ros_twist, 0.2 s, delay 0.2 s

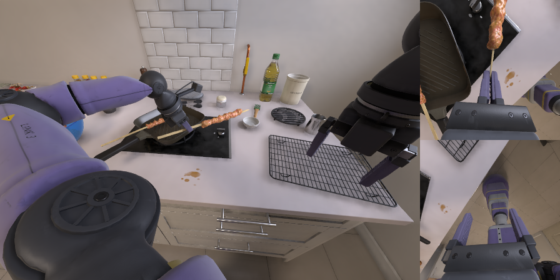R 352 49 241, 0 0 -100, 0 -100 0, 68. L 284 417 138, 43 -4 -90, -18 -98 -4, 2. Camera 91 69 421, 48 58 -65, 77 -64 0

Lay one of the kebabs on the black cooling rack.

right_twist: {linear: {x: 0.000, y: 0.000, z: 0.000}, angular: {x: 0.00, y: 0.00, z: 0.00}}
right_gripper: {position: 0.068}
left_twist: {linear: {x: 0.199, y: -0.178, z: -0.014}, angular: {x: 0.06, y: -0.04, z: -0.57}}
left_gripper: {position: 0.003}
